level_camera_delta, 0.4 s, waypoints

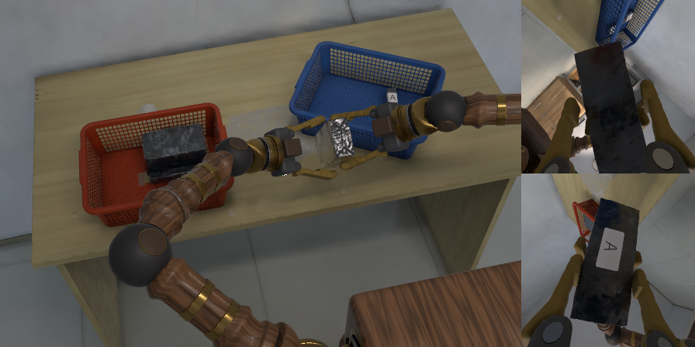R 118 973 813, -81 56 17, 17 51 -85, 77. L 80 1012 829, 82 41 41, -17 -51 85, 96. Camera 1239, -4 80 60, 100 4 0

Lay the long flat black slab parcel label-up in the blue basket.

R527504524512495493489 L489499496500500500500
